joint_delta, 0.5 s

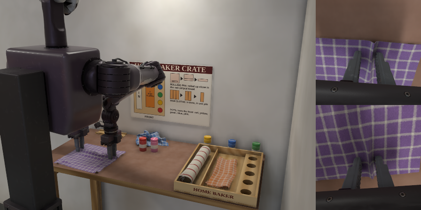R joints 85 -5 -121 83 -59 -1 85, 390 62 13, 0 0 -100, 100 6 0, 22. L joints 82 58 -119 110 -58 -15 52, 374 262 13, 0 0 -100, 100 6 0, 22. Torso joints 830. Base. Camera -674 -824 672, 83 49 -28, 51 -86 0

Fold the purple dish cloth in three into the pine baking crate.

R498498498498501499495490 L497500499496504500496490 B500500500
